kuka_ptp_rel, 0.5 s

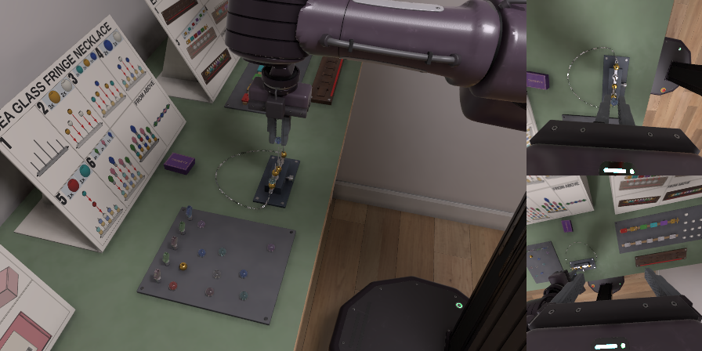R joints 135 22 -129 85 -75 43 144, 539 -166 360, 0 0 -100, 0 -100 0, 110. L joints 96 17 -111 98 -70 3 86, 438 34 117, 0 0 -100, -100 -9 0, 13. Torso joints 778. Camera 206 757 724, 25 -68 -68, -94 -35 1

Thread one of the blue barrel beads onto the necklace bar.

L: PTP_REL {A1 -2.26, A2 -0.75, A3 -1.24, A4 -1.64, A5 1.60, A6 -1.79, A7 -0.83}
L: GRIP(0.4)
